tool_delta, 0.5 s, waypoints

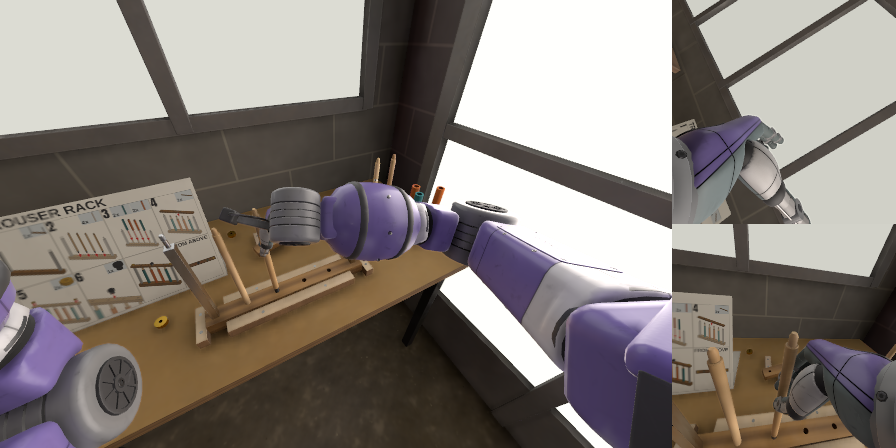R -156 355 343, -44 90 1, -3 -3 100, 8, tips 14 35 124, 23 57 125, 6 58 125, -10 41 60. L -353 -31 269, 24 -9 97, 97 0 -24, 96, tips 15 12 123, 21 -106 124, 4 -106 125, -13 -107 122. Base. Head -27 40. Camera 558, 0 65 76, 100 0 0

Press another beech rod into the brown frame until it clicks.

R497500505501500500492t503526490i498488496m500488495r500501498 L500500500500500500500 B500499500
